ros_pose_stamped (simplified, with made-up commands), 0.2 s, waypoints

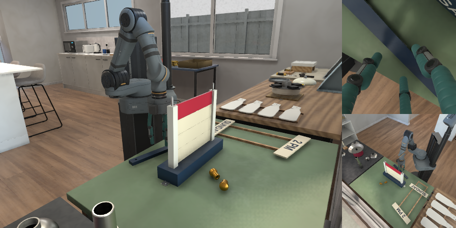R 350 89 53, 0 0 -100, 84 54 0, 63. Base. Camera 1276 29 489, -94 11 -32, 12 99 -2
pose: {position: {x: 0.3500, y: 0.0887, z: 0.0533}, orientation: {x: -0.481, y: -0.877, z: -0.001, w: 0.001}}
gripper: {position: 0.0630}
base: {forward: 0.0000, left: 0.0000, turn_left: 0.000}

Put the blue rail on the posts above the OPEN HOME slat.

pose: {position: {x: 0.3512, y: 0.0878, z: 0.0254}, orientation: {x: -0.481, y: -0.877, z: -0.002, w: 0.001}}
base: {forward: -0.0005, left: 0.0004, turn_left: 0.000}
